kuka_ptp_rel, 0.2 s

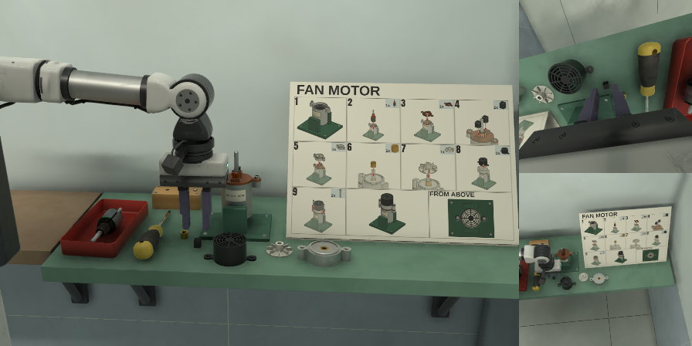R joints -21 90 95 113 91 85 89, 611 -262 52, 0 0 -100, 1 100 0, 24. Torso joints 627. Camera -285 -422 472, 94 5 -34, 6 -100 0

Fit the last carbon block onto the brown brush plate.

PTP_REL {A1 0.04, A2 -0.31, A3 0.47, A4 -0.08, A5 0.45, A6 -0.31, A7 0.01}
